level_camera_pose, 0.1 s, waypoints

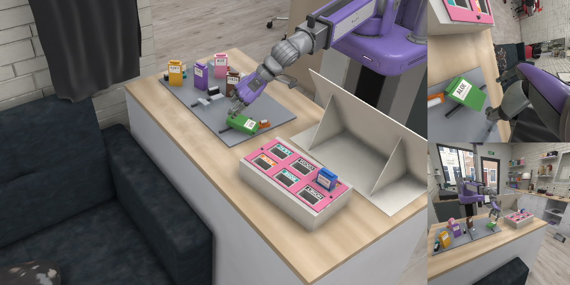R 92 878 1193, -37 85 38, -60 9 -80, 63, tips 15 9 122, 24 87 123, 7 87 123, -8 31 78, -18 32 70. Base. Camera 1869, 1 65 76, 100 -1 0
R523720548463585538440509420063t500500500i500500500m500500500r500500500l500500500 B500500500

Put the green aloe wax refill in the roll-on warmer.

R523728554449578536452509413063
